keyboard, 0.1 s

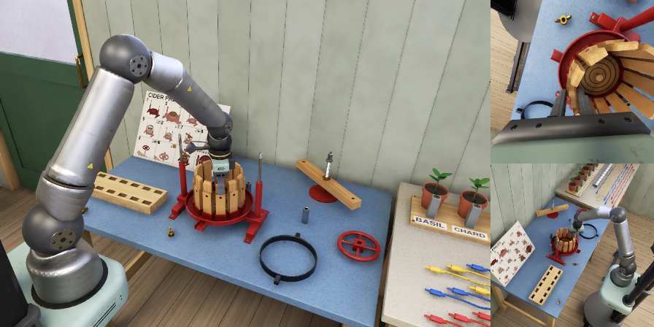R -64 660 956, 0 100 0, -12 0 99, 22. Base. Camera 832, 1 51 86, 100 -2 0

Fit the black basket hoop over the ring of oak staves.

> r12
